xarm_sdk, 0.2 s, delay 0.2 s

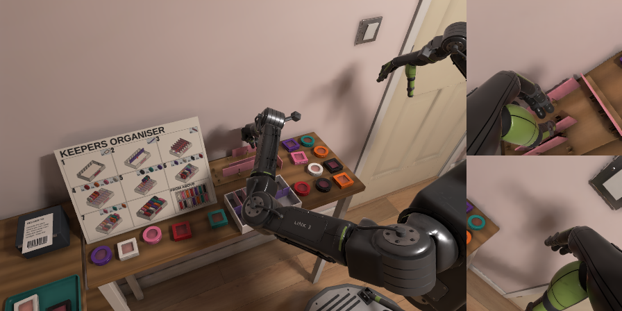R 450 -333 1077, 0 0 -100, 100 0 0, 96, tips 15 -12 123, 21 106 124, 4 106 125, -13 107 122, -28 104 102. L 637 92 870, 0 1 -100, -99 15 0, 8, tips 15 -35 124, 23 -59 125, 6 -59 125, -10 -40 66, -22 -39 60. Base. Camera -24 613 1621, 61 -39 -69, -54 -84 -1
right.set_servo_cartesian([450.3, -333.4, 1077.2, -179.9, -0.1, 90.0])
right.set_gripper_position(850)
right.move_thumb(14.9, -11.9, 123.1)
right.move_index(21.1, 105.6, 124.2)
right.move_middle(3.9, 106.2, 125.3)
right.move_ring(-12.6, 106.7, 121.6)
right.move_little(-28.2, 104.3, 102.2)
left.set_servo_cartesian([637.3, 92.2, 870.1, 179.9, 0.7, -98.8])
left.set_gripper_position(75)
left.move_thumb(14.8, -35.3, 124.3)
left.move_index(23.3, -58.8, 125.1)
left.move_middle(5.9, -58.7, 125.2)
left.move_ring(-9.9, -40.3, 66.3)
left.move_little(-21.5, -39.2, 59.8)
base.move(0.0, 0.0, 0.0)

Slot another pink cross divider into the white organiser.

right.set_servo_cartesian([450.2, -333.0, 1077.3, -180.0, 0.0, 90.0])
left.set_servo_cartesian([637.5, 93.3, 861.9, 180.0, 0.6, -98.6])
left.move_thumb(14.7, -34.6, 124.3)
left.move_index(23.3, -58.7, 125.1)
left.move_middle(5.9, -59.5, 125.2)
left.move_ring(-9.9, -40.2, 65.7)
left.move_little(-21.3, -39.2, 59.8)
base.move(0.0, -0.1, 0.0)
